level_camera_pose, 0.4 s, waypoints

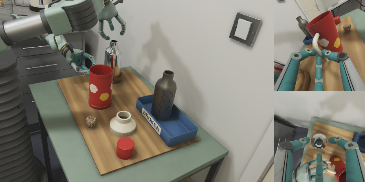R -67 364 1041, 30 91 30, 29 21 -93, 59, tips 0 -38 147, 32 19 146, -33 19 147. L -143 514 919, 77 27 -57, -60 0 -80, 12, tips 0 15 146, 15 -8 145, -8 -7 145. Base. Camera 622, 6 54 84, 99 -11 0
R483591510530591530529521407059t500500500i500500500m500500500 L464629480577527443440500420012t500500500i500500500m500500500 B500500500

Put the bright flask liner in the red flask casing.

R483592510530591530530521407060 L464628480577527443440500420000t500485493i500507498m499510498
